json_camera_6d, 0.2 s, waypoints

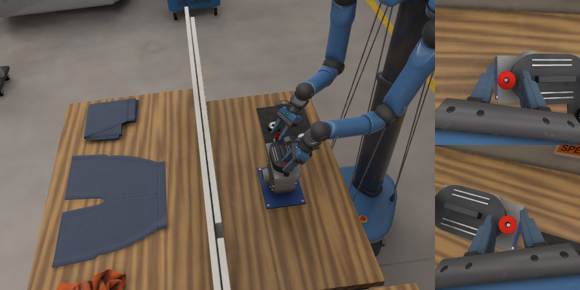R 266 -46 1876, -46 81 38, -53 -58 62, 42. L 284 81 1752, -46 60 66, 7 -71 70, 42. Base. Camera 1582, -7 -69 -72
{"right": {"position": [0.266, -0.046, 1.876], "rotation": [-0.717, -0.082, -0.692, -0.528, -0.585, 0.616], "gripper": 0.042}, "left": {"position": [0.284, 0.081, 1.752], "rotation": [-0.884, -0.365, -0.291, 0.065, -0.714, 0.697], "gripper": 0.042}, "base": [0.000, 0.000, 0.000]}

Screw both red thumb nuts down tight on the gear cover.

{"right": {"position": [0.267, -0.045, 1.877], "rotation": [-0.748, -0.010, -0.664, -0.535, -0.582, 0.613], "gripper": 0.042}, "left": {"position": [0.284, 0.082, 1.753], "rotation": [-0.918, -0.304, -0.256, 0.040, -0.713, 0.700], "gripper": 0.042}, "base": [0.000, 0.000, 0.000]}
